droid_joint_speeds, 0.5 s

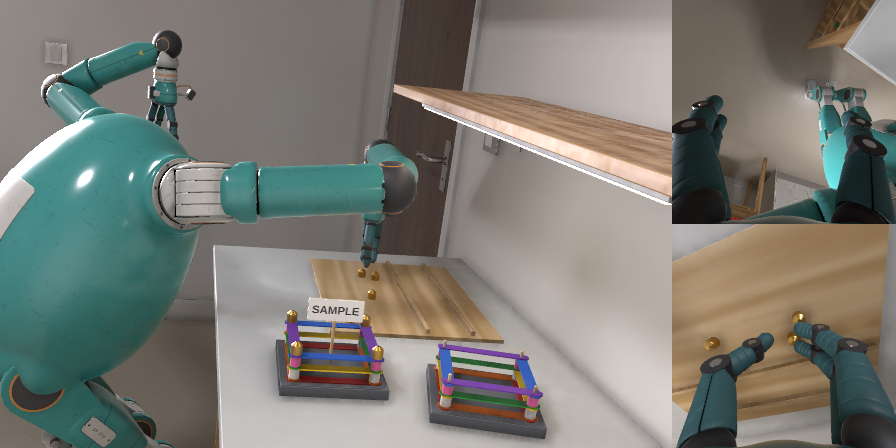R joints 116 58 -74 93 97 -92 14, 551 -134 62, -1 -1 -100, 68 73 -1, 22, tips 0 -20 146, 12 19 147, -12 19 146. L joints 138 127 -68 130 -52 116 -48, 264 390 236, 0 -1 -100, 0 -100 1, 126, tips 0 75 145, 12 -74 147, -12 -74 147. Torso joints 351. Base. Camera -450 -1351 537, 58 78 -25, 82 -57 11

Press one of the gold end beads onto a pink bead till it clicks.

[0.02, -0.11, 0.00, -0.09, -0.02, -0.01, 0.01, 0.83, 0.000, 0.000, 0.000, 0.000, 0.000, 0.000, 0.000, 0.000, 0.000, -0.01, 0.00, 0.00, 0.00, 0.00, 0.00, -0.01, 0.00, 0.000, 0.000, 0.000, 0.000, 0.000, 0.000, 0.000, 0.000, 0.000, -0.001, 0.000, 0.000, 0.000]
